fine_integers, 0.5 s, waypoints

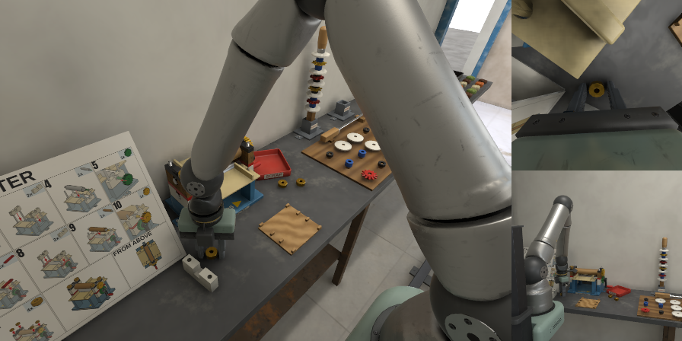R 460 68 14, 0 0 -100, -71 -70 0, 36. Base. Camera 111 284 569, 55 -56 -62, -70 -72 2
45985,6763,1432,28987,-12071,-44,3596,0,0,0

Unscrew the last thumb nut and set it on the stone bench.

46007,6771,5477,28939,-12207,-22,3896,-1,9,0
